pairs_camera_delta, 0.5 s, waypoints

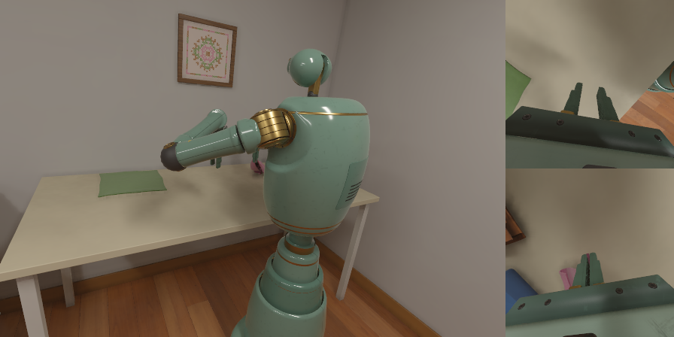R 13 -48 1531, -8 96 28, -96 0 -28, 3. L -168 -22 1153, -9 85 51, 74 40 -53, 28. Base. Camera 564, 11 -94 -31

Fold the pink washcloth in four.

R: position x=+7 y=-43 z=-48 rotation rx=-5.5 ry=+4.1 rz=-1.8 grip=-2 | L: position x=-9 y=-5 z=-12 rotation rx=+2.8 ry=+2.2 rz=-4.2 grip=+12 | base forward=+0 left=+0 turn_left=+0.0
